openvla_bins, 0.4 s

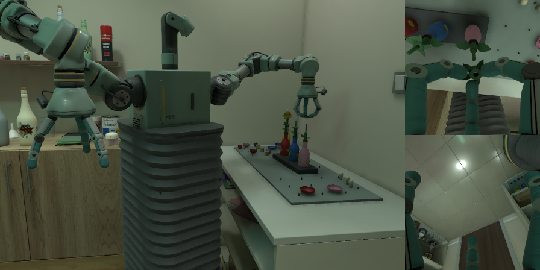R -275 47 665, -1 98 19, 83 -10 55, 142, tips 0 -82 147, 71 41 147, -71 41 147. L 480 -83 1429, 0 98 18, 71 13 -69, 19, tips 0 21 133, 14 -9 132, -13 -9 132. Base. Camera 451, 1 -98 -19

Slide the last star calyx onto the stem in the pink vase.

128 128 128 128 128 128 255 128 128 128 128 128 128 128 128 128 129 139 131 124 131 125 33 128 128 128 128 128 128 128 128 128 128 128 128
